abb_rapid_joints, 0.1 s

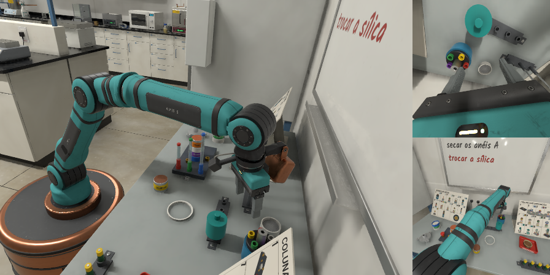R joints 23 31 58 6 87 -53, 906 -335 140, 10 7 -99, -50 86 1, 78. Camera 855 -831 588, -12 87 -49, 98 18 7
MoveAbsJ [23.1,30.7,57.9,5.9,87.2,-53.3], vmax, fine, tool0;
g_MoveTo 78.5;

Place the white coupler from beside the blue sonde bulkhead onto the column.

MoveAbsJ [21.0,35.9,50.5,7.7,89.4,-60.4], vmax, fine, tool0;
